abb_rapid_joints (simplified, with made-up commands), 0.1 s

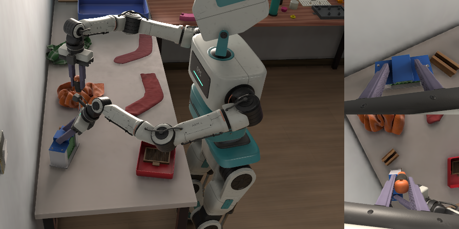R joints 99 26 -81 60 -90 105 163, 584 -212 300, 0 0 -100, -78 62 0, 31. L joints 67 -5 -74 55 -142 55 36, 671 -120 118, 59 -30 -75, -45 -89 0, 66. Torso joints 389. Base. Camera 732 1296 1403, -27 -72 -64, -95 30 7
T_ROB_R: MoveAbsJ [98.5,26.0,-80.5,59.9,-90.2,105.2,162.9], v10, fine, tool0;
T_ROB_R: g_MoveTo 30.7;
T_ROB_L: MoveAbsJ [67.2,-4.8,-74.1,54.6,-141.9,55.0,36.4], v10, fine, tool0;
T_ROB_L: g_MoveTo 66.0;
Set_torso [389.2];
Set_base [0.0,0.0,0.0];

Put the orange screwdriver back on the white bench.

T_ROB_R: MoveAbsJ [98.6,26.0,-80.5,59.9,-90.1,105.2,162.9], v10, fine, tool0;
T_ROB_R: g_MoveTo 20.7;
T_ROB_L: MoveAbsJ [67.3,-4.1,-74.1,56.3,-142.0,55.9,37.0], v80, fine, tool0;
Set_base [0.1,0.0,0.0];
